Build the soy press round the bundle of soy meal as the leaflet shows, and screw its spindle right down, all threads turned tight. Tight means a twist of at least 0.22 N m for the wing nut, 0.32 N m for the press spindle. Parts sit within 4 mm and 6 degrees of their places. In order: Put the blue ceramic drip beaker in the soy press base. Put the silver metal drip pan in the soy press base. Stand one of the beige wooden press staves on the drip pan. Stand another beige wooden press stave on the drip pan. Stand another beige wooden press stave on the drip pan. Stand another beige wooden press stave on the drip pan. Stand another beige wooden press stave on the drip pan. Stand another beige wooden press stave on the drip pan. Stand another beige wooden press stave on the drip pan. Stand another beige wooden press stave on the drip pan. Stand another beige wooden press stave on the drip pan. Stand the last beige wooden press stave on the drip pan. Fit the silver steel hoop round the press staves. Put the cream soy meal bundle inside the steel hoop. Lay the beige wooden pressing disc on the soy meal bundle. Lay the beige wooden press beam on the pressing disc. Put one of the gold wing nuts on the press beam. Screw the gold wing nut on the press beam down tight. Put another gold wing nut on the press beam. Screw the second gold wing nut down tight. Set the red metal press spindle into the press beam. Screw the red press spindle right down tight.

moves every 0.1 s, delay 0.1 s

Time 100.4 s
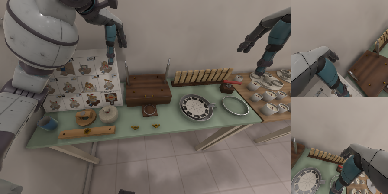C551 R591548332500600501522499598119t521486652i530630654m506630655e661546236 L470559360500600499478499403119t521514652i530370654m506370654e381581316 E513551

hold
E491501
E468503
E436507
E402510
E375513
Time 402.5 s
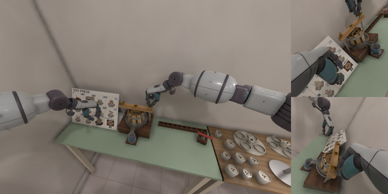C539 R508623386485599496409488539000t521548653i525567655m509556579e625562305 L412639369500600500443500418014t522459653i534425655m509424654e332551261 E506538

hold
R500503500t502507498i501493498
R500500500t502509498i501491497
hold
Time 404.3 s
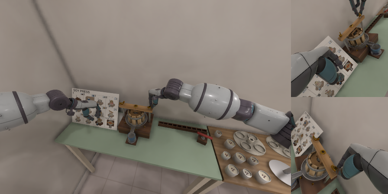C539 R511623384487599507468489594000t521549653i525567655m509556578e628578299 L412639369500600500443500418014t522459653i534425655m509424654e332551261 E506538

R500501498501511499500
R500500499
R500498500
R500498500t503510497i502488496
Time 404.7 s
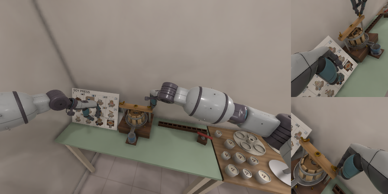C539 R511623383488599511489487599000t521549653i525567655m509556578e626582300 L412640369500600500443500418014t522459653i534425655m509424654e332551261 E506538

R500498500t503505498i501493497
Rt503507498i501491497
Rt503509497i502490496
Rt503511496i502489496
Rt503512496i502488495
hold
R500498498t502506498i501494498
R500498497t500499500i500500501
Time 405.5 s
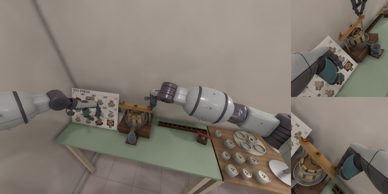C539 R511623383489599511489488599000t521548653i525567655m509556578e625582300 L412639369500600500443500418014t522459653i534425655m509424654e332551261 E506538

R500498496i500501500
R500499495t500498500
R500501495i500499499
R500501496t500498500i500499499
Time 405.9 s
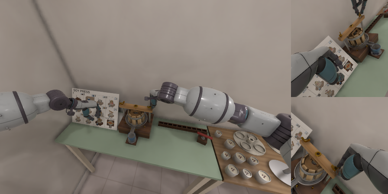C539 R511622382489599511489487599000t521547652i524570656m509556578e626582300 L412640369500600500443500418014t522459653i534425655m509424655e332551261 E506538

R500501496t500495500i500502498m500500502
R500501496t501491500i500507498m500499506
R500501495t500488501i499510498m500499505
R500500495t500487501i498513499m500499508
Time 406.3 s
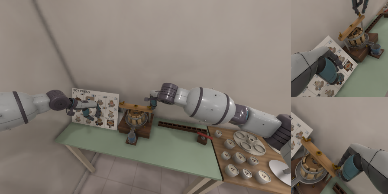C539 R511623381489599511489487599001t521543652i524575655m509556579e626582299 L412640369500600500443500418014t522459653i534425655m509424654e332551261 E506538

R500501496t500488501i498513500m500501505
R500501497t500493500i499506501m500502505
R500501498m500500503
Rm500500503
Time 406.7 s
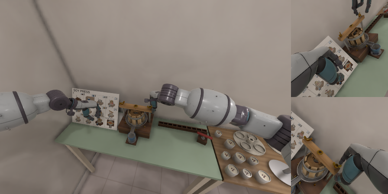C539 R511623379489599511489487599025t521528653i522591654m509556588e626583299 L412640369500600500443500418014t522459653i534425655m509424654e332551261 E506538

Ri500499500
Ri500499500m500500502
hold
R504501495m500499501
R510502486499499499500m500499501
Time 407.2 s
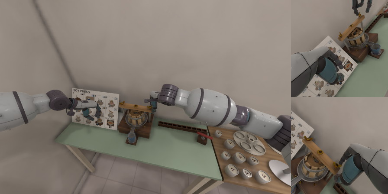C539 R511623378489599511489488599025t521527653i522590655m509555592e626583299 L412640369500600500443500418014t522459653i534425655m509424654e332551261 E506538

R507501480e511497492
R497500477e504498497
R486500482i500497500
R477500491i501496499
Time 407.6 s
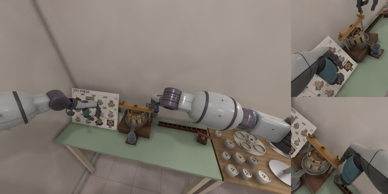C539 R512624370490599511488488599026t521527653i522592655m509554593e629582296 L412639369500600500443500418014t522459653i534425655m509424655e331551261 E506538

R475500503499499499500i501495499
R479500514
R490500522499499499500
R502501525e495494507
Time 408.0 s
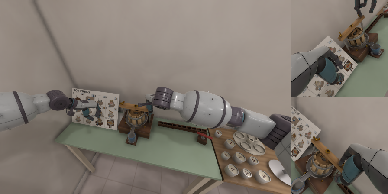C539 R504624373490599510487489599022t521527653i523585654m509554593e623584301 L412640369500600500443500418014t522459653i534425655m509424655e332551261 E506538

R515500520i499504501
R523500510500500500500
R524499498i499504501
R521499487499500500500i499503501
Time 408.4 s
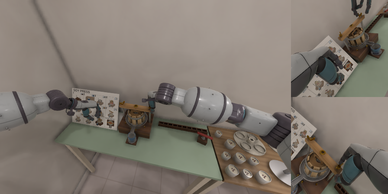C539 R510624379491599509486490599024t521527653i522589655m509554593e624582301 L412640369500600500443500418014t522459653i534425655m509424654e332551261 E506538

R511499479499499499500
R498500476i499498500e506499496
R486501481i500496499e495500504
R478500490i500495499
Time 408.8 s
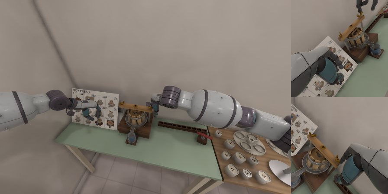C539 R512624370492599508486491599026t521527653i521594656m509554593e629581297 L412639369500600500443500418014t522459653i534425655m509424655e332551261 E506538

R476499503499499499500i500495499
R478501514i500497499
R488501522
R501500525
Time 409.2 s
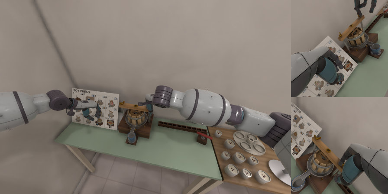C539 R504624373492599507485492598022t521527653i523585654m509554593e623582302 L412640369500600500443500418014t522459653i534425655m509424654e332551261 E506538

R514500520499499500500i499504501
R523500511i499505501e514492493
R525500499500500500500
R522500487500500499500i499503500
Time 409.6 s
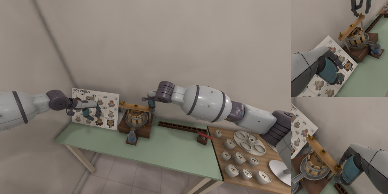C539 R510624379493600506484493598024t521527653i522589655m509554593e623580302 L412639369500600500443500418014t522459653i534425655m509424654e332551261 E506538

R511499479
R499499476
R486500481i500497500
R478500490499499499500i500495500
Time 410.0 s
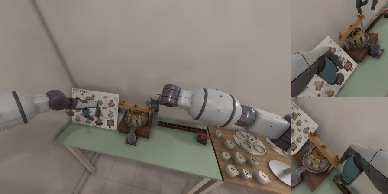C539 R513623371493600506484493598026t521527653i521594655m509554593e629580297 L412639369500600500443500418014t522459653i534425655m509424654e332551261 E506538

R476501501i500494499e481499516
R478501513
R487500521499499499500i500499500
R500501525i499502501
